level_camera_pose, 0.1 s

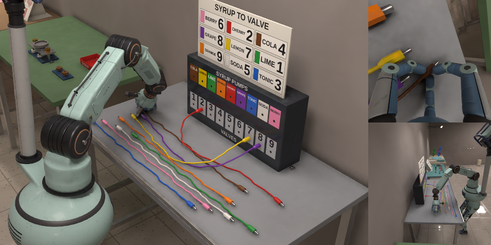R -204 1093 1898, -35 81 47, 43 -30 85, 15, tips 0 -16 132, 13 7 130, -13 9 132. Base. Camera 1101, 0 52 85, 100 0 0
R449773725465581547543470585015t500500500i500500500m500500500 B500500500

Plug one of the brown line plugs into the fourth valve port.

R449769724458571556546464581000t500503499i498499500m504496498
